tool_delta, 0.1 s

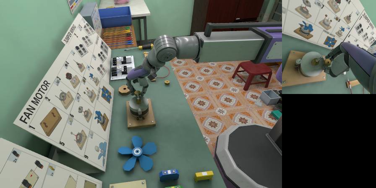R -45 451 537, 1 100 0, -92 1 39, 22, tips 14 28 122, 23 66 123, 5 64 123, -8 29 72, -17 30 62. Base. Camera 538, -4 65 76, 100 7 0

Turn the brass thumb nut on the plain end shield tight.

R499500499499501443507t500496499i500504500m500506499r500501502l500501502 B500500500
